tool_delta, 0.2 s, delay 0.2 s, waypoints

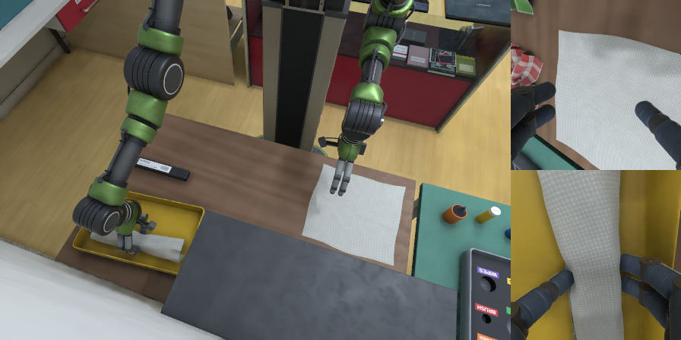R -365 872 251, -6 97 -24, -24 -25 -94, 40, tips 0 -29 145, 12 28 146, -12 28 147. L 221 800 397, -15 85 -51, 25 53 81, 74, tips 0 46 145, 12 -45 147, -12 -46 146. Base. Camera 902, -2 88 48, 100 2 0

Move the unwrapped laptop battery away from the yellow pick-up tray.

R500500500499500500511t500493500i500506500m500506500 L500500500500500500501t500500500i500501500m500500500 B500500500
